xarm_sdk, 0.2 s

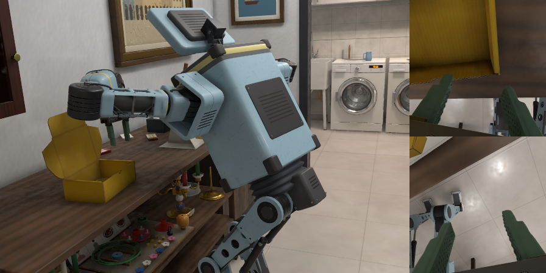R 334 -364 990, -7 -3 -100, 0 -100 3, 59. L 343 316 964, -8 -1 -100, 1 -100 1, 58. Base. Camera -844 1296 1344, 61 -75 -25, -79 -62 -5
right.set_servo_cartesian([333.9, -364.2, 990.4, 178.4, 3.9, 0.2])
right.set_gripper_position(454)
left.set_servo_cartesian([343.0, 315.7, 963.9, 179.4, 4.8, 0.3])
left.set_gripper_position(451)
base.move(0.0, 0.0, 0.0)

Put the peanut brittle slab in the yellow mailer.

right.set_servo_cartesian([333.9, -364.8, 990.0, 178.4, 4.0, 0.2])
left.set_servo_cartesian([343.0, 315.1, 964.1, 179.4, 4.7, 0.3])
base.move(16.6, -34.6, -1.8)
